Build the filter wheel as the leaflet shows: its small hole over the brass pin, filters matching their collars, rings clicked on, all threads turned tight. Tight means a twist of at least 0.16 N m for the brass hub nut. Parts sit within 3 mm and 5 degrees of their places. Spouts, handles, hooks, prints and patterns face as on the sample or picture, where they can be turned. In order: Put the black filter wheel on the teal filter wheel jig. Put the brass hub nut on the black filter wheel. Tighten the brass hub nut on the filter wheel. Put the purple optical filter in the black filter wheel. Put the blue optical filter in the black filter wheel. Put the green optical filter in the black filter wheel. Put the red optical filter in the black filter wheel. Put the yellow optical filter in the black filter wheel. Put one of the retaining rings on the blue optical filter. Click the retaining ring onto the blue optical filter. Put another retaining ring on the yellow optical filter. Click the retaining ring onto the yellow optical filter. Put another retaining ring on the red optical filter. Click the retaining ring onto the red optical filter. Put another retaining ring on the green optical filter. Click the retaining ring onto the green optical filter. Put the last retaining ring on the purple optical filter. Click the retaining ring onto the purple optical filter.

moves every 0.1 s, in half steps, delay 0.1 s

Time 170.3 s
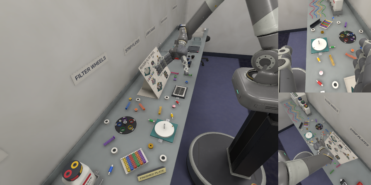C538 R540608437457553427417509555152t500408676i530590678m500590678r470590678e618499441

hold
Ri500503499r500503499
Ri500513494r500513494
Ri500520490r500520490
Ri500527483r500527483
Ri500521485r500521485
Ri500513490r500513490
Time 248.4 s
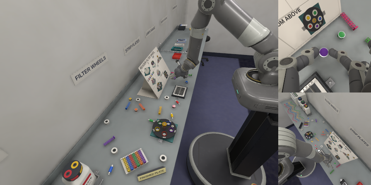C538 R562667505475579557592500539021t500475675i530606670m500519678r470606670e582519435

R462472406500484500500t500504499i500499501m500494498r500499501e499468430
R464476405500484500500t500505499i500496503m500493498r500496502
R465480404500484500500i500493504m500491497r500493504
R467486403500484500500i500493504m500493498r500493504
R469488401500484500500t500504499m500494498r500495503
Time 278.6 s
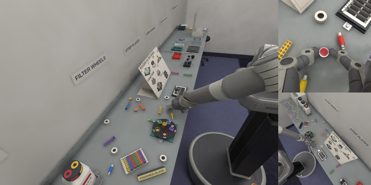C538 R548679429487577562598501520022t500474676i530622660m500519678r470624657e589551329

R503502501t500508498i500493506m500489496r500493506
R503484501i500491507r500492506
R501462497i500492506r500492506
R493440481500502500500t500506499i500494504m500493498r500492506
R486430462t500504499m500496499r500492505
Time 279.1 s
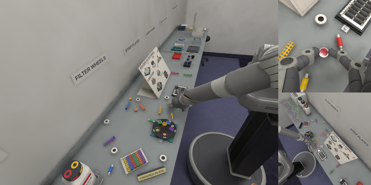C538 R547671428487578562598500520020t500475676i530611668m500519678r470612667e594547327

R476434442500502500500i500498501m500495498r500495503
R468444430500504500500t500505498i500497502m500493497r500496502
R463456422t500506498i500495503m500491497r500495503
R461466416502502499500t500507498i500495503m500490497r500493504
R462476413502502499500i500495502m500489496r500493503
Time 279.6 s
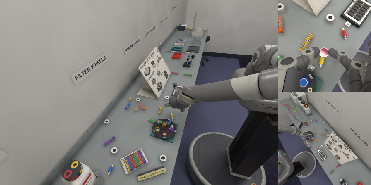C538 R539656408489578562598500518020t500476676i530605672m500519678r470603673e612548316

R461484411500502500500t500508497i500496502r500495502
R461492411500504500500i500495502r500496502
R459500412i500494503m500489496r500496502
R461512411500502500500
R463524415i500496502
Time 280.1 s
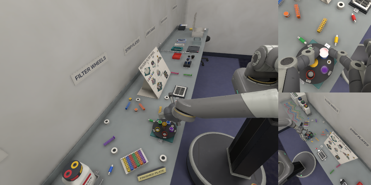C538 R528655383491578562599500515019t500476676i530597675m500519678r470595676e618558310

R466540427500502500500t500506498i500497501m500490497
R473552442m500491497
R485552465m500490497
R493542485498500501500t500507498m500488496
R498524497
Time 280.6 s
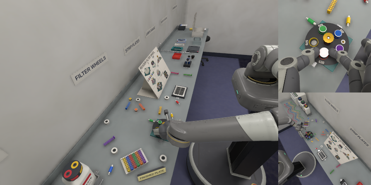C538 R522667369492577563599500513020t500476676i530594676m500519678r470595676e615571309

Rt500506498m500490497
Rt500504499i500502499m500494498r500501499
Rt500503499i500506497m500495499r500506497
Ri500509496r500508496
R501506502i500509496r500508496
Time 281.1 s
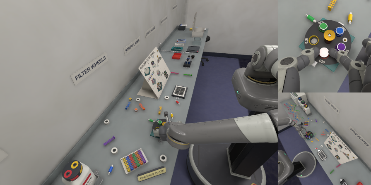C538 R522668369491578563599500514021t500476676i530600674m500520678r470600674e614571309

R503510501497500499500i500506497r500506497
R503512501
R500510500i500502498r500503498
R500508500
R500506500
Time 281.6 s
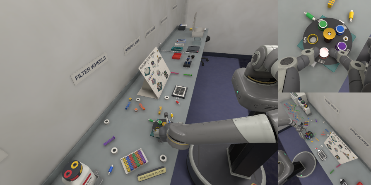C538 R522671369492578562599500513021t500476676i530606670m500520678r470606670e614572309

R500506500
R500506500
R501504502
R501502502
hold
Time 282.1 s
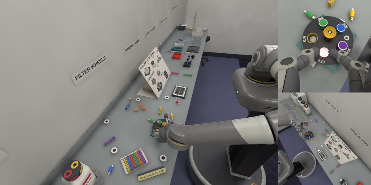C538 R522673369492578562599500514021t500476676i530606670m500520678r470607670e614573309

hold
Rt500502500m500497499
Rt500499500m500499500
R500498500t500498500m500502500
Rt500497500m500503500
Rt500496500m500504500
Ri500505497m500506500r500505497
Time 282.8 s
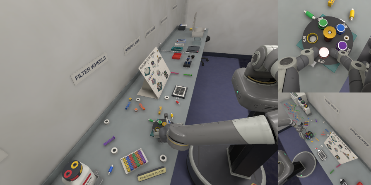C538 R522672369492578562599500514025t500473676i530606670m500522679r470607670e614573309

Rt500499500i500511493r500511493
Ri500514491m500502500r500512492
Ri500510493r500511492
Ri500507494r500508494
hold
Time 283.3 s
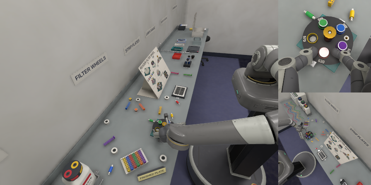C538 R522672369492578562599500514032t500471676i530621661m500527679r470621660e614573309

Ri500505496r500502498
R501488502
R499470503r500502498
R489454512r500504497
R469442529498498501500
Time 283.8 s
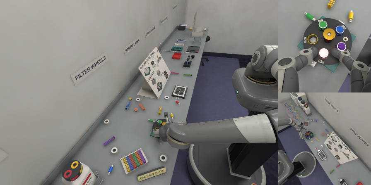C538 R522668370491578562599500514032t500471676i530624657m500527679r470622660e614569310

R451442550497496499500t500498500m500502500r500502498
R439454564497496499500
R433468570496496500500
R433478573496494500500
R435482576496494500500
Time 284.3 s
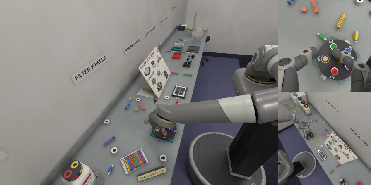C538 R506656385490580559598500517035t500470676i530625657m500528679r470625657e598561319

R437488580496494500500
R439492583496494500500
R442496584497494502500
R443500586497494502500
R445504586496494500500
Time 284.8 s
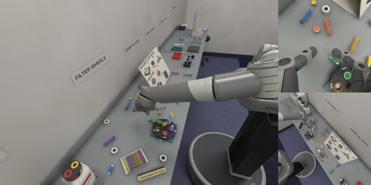C538 R489653408487582555597500522036t500469676i530625657m500528679r470625657e579558335

R449506588496494500500
R453510591496494500500
R456514591496494500500
R456518591496492500500
R460526591494492501500
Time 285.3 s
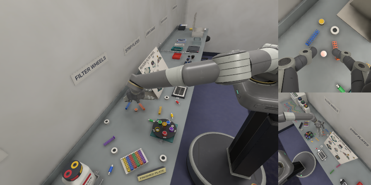C538 R475656433485585551596500527036t500469676i530625657m500528679r470625657e564560356

R465530591495494503500
R469538586497494502500
R472550576496494500500
R481554557
R491550531498498501500
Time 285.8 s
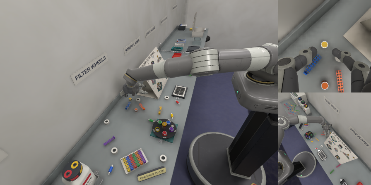C538 R466667457483587547595501532036t500469676i530625657m500528679r470625657e554568377

R496534509
R498514501
R500504500
hold
hold
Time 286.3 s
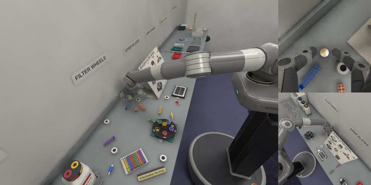C538 R465673460482587546594502533036t500469676i530625657m500528679r470625657e553571379

R501506497500498500500
R502512496
R503516498
R502518499
R500518500
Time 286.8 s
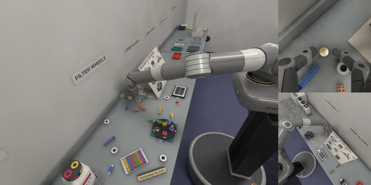C538 R466676459482587546594502534036t500469676i530625657m500528679r470625657e553573379

R498514501t500505500m500494500
R500512500t500506500
R500510500t500506500m500493500
Rt500506500m500494500
Rt500506500m500494500
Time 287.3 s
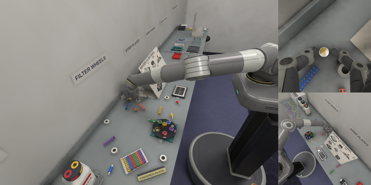C538 R466678459482587547594502534025t500475676i530625657m500523679r470625657e553575379

Rt500506500m500494500
Rt500502499i500499501m500495498r500499501
Rt500504497i500496503m500491496r500495504
Rt500507496i500493506m500486494r500493506
R502504499t500507497i500493506m500487495r500493506
R504486495i500492506m500488496r500492506
